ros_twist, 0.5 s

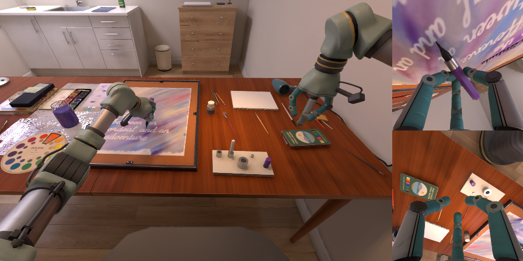R 536 -325 980, 0 0 -100, 5 100 0, 34, tips 0 -25 146, 22 13 147, -22 13 147. L 767 212 821, 63 -15 -76, 23 97 0, 10, tips 0 20 146, 5 -8 143, -7 -8 142. Base. Head 0 42. Camera 110 -1 1309, 74 0 -67, 0 -100 0

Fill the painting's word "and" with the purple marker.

right_twist: {linear: {x: 0.000, y: 0.000, z: 0.000}, angular: {x: 0.00, y: 0.00, z: 0.00}}
right_gripper: {position: 0.034}
right_thumb: {thumb_x: 0.000, thumb_y: 0.000, thumb_z: 0.000}
right_index: {index_x: 0.000, index_y: 0.000, index_z: 0.000}
right_middle: {middle_x: 0.000, middle_y: 0.000, middle_z: 0.000}
left_twist: {linear: {x: 0.004, y: -0.001, z: -0.013}, angular: {x: 0.00, y: 0.00, z: 0.00}}
left_gripper: {position: 0.000}
left_thumb: {thumb_x: 0.000, thumb_y: 0.000, thumb_z: 0.000}
left_index: {index_x: 0.000, index_y: 0.000, index_z: 0.000}
left_middle: {middle_x: 0.000, middle_y: 0.000, middle_z: 0.000}
cmd_vel: {linear: {x: 0.000, y: 0.000}, angular: {z: 0.000}}
head: {pan: 0.00, tilt: 0.00}
